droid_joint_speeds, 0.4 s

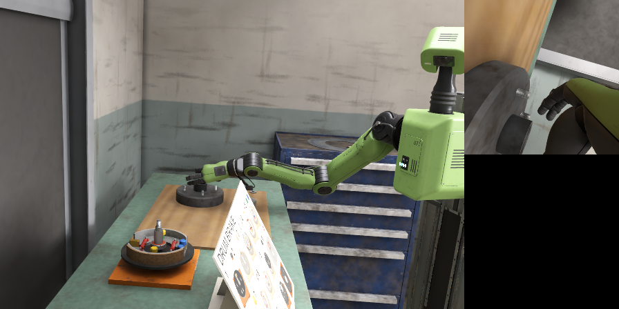R joints 17 41 90 -44 -35, 611 -539 914, 34 -86 -37, 93 37 0, 72, tips 15 3 124, 24 90 125, 7 90 125, -10 40 66. Torso joints 635. Base. Camera 972 1011 1380, -29 -93 -22, -96 28 6

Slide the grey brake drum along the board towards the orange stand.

[-0.08, -0.02, -0.09, 0.20, -0.01, 0.25, 0.000, 0.000, 0.000, 0.000, 0.000, 0.000, 0.000, 0.000, 0.000, 0.000, 0.000, 0.000, 0.000, 0.000, 0.000, 0.000]
